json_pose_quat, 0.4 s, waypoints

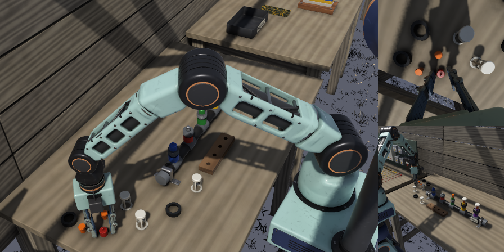R 515 301 28, 0 0 -100, -69 -73 0, 37. Base. Camera -74 765 1004, 41 -63 -65, -84 -54 -1
{"arm": {"position": [0.515, 0.301, 0.028], "rotation": [0.000, -0.929, 0.370, -0.002], "gripper": 0.037}, "base": [0.000, 0.000, 0.000]}

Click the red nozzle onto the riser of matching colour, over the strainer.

{"arm": {"rotation": [0.001, -0.929, 0.370, -0.002], "gripper": 0.000}, "base": [0.000, 0.001, 0.000]}
